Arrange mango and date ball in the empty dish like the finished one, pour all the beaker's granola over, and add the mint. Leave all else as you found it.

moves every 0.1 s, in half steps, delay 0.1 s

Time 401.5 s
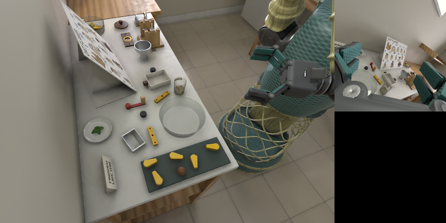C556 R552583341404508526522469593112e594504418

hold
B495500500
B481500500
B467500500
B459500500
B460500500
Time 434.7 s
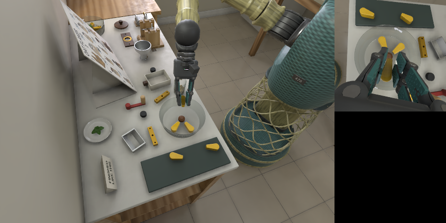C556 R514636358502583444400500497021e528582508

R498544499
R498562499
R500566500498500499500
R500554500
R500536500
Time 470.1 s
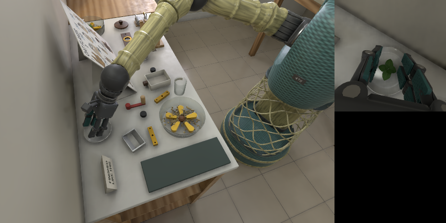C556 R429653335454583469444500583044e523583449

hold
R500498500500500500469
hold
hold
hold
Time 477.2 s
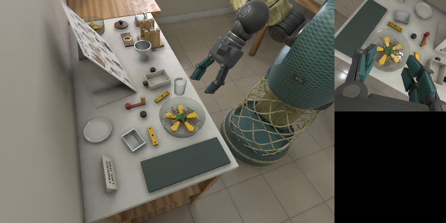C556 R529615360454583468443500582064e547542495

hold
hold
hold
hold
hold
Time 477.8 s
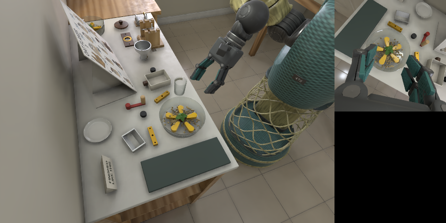C556 R529615360454583468443500582064e547542495

done
